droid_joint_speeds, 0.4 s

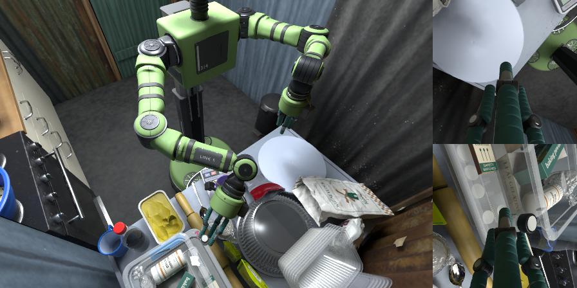R joints 81 35 -89 72 37 -101 17, 622 -385 1031, 24 -73 -64, 20 -61 77, 26. L joints 96 15 -81 80 -86 102 -144, 505 30 1113, 0 0 -100, -49 -87 0, 30. Torso joints 789. Camera 741 -455 1679, -46 36 -81, 61 79 1

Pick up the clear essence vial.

[0.00, 0.03, 0.00, 0.23, 0.00, -0.08, 0.05, 0.88, 0.00, 0.00, 0.00, 0.00, 0.00, 0.00, 0.00, 0.70, 0.000]
